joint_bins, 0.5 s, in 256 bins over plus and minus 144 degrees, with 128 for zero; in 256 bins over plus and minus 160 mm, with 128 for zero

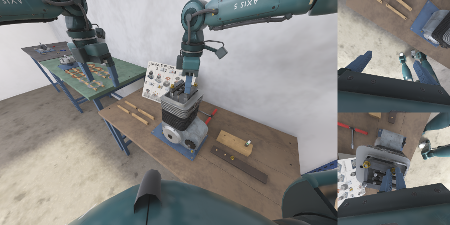R joints 133 24 -126 90 -50 79 154, 473 -129 357, -1 -1 -100, -96 27 1, 11. L joints 125 29 -116 76 -59 91 13, 525 183 386, 0 0 -100, -46 -89 0, 110. Torso joints 348. Base. Head -7 43. Camera 112 -11 582, 73 -9 -68, -13 -99 0

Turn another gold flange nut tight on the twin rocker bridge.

128 128 128 128 128 128 128 51 128 128 128 128 128 128 128 255 128 128 128 128 128 128
